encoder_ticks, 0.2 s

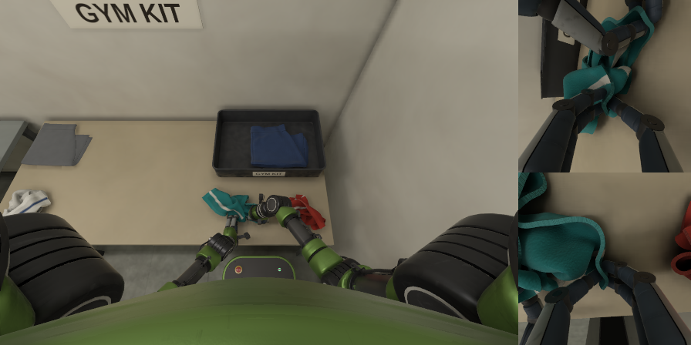R joints -30 -6 73 44 -54 97, 341 -1 19, 0 0 -100, 0 -100 0, 0, tips 0 -10 145, 12 4 147, -12 3 147. L joints -36 -26 84 -3 -41 40, 340 110 38, 82 -8 -56, -57 -15 -81, 0, tips 0 11 146, 12 -5 147, -12 -4 147. Torso joints 844. Base. Head 0 64. Camera 93 0 1028, 44 0 -90, 0 -100 0
1711,1979,2882,2550,1437,3153,0,0,-10,145,12,4,147,-12,3,147,1641,1754,3008,2018,1585,2501,0,0,11,146,12,-5,147,-12,-4,147,844,0,0,2048,2047,2776

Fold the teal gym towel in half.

1711,1980,2879,2549,1438,3153,1,0,20,125,12,-19,132,-12,-22,132,1641,1754,3008,2018,1585,2501,0,0,-23,125,12,20,132,-12,24,131,844,0,0,2048,2047,2776
